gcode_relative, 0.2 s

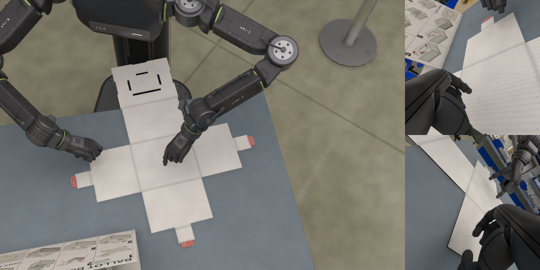R 484 -29 24, 14 14 -98, -25 96 11, 13, tips 15 22 90, 14 58 91, 5 36 62, -8 34 56, -17 33 50. L 433 237 38, 0 0 -100, -82 58 0, 51, tips 13 4 104, 13 -83 106, 5 -36 63, -8 -34 56, -18 -33 50. Base. Camera 1067 343 1489, -44 -2 -90, -16 98 6

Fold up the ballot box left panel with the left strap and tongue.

T1 G91 G1 X-1.4 Y-2.7 Z-0.7 A-0.1 B0.1 C0.5 S13.0
T2 G91 G1 X-2.5 Y-3.1 Z-19.7 A0.0 B0.0 C0.0 S51.7
